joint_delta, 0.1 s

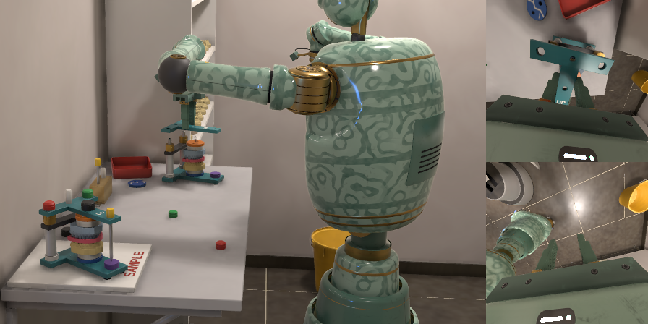R joints 98 72 -77 116 141 -126 60, 416 -351 1041, -1 1 -100, 49 -87 -2, 40. L joints 103 36 -89 94 132 -115 115, 515 170 1019, -1 0 -100, 32 -95 -1, 30. Torso joints 307. Base. Camera -849 1653 1486, 59 -76 -28, -78 -62 3

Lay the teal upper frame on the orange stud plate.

R500500500500500501500500 L502484497489495510519490 B500500500
